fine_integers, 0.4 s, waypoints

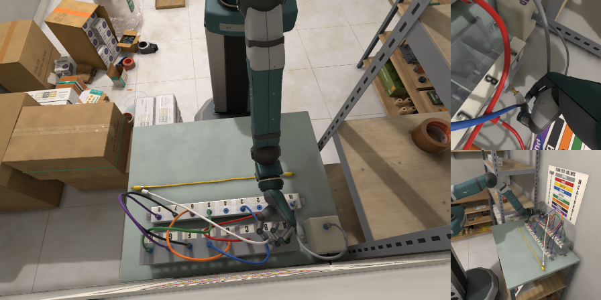R 823 76 155, 82 -48 -30, 51 86 0, 0, tips 17 36 106, 19 54 108, 7 45 63. Base. Camera 884 -10 827, -44 -3 -90, -1 100 -3
82334,7590,15536,4949,18223,-3631,0,1739,3622,10583,1876,5364,10846,656,4474,6270,0,0,0

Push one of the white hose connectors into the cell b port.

82817,7150,14626,4939,18220,-3637,5,1842,4277,10275,1990,4671,10431,652,4481,6312,0,-1,-1
